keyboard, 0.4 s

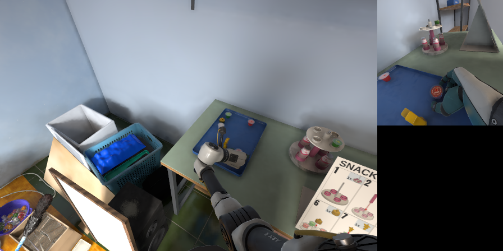R 240 707 526, 30 71 64, 91 0 -42, 29, tips 15 16 124, 15 77 125, 7 44 74, -10 40 66, -22 39 59. Base. Head -20 43. Camera 731, 0 70 71, 100 0 0

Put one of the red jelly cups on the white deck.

> x7 thumb 0 5 0 index 0 -5 0
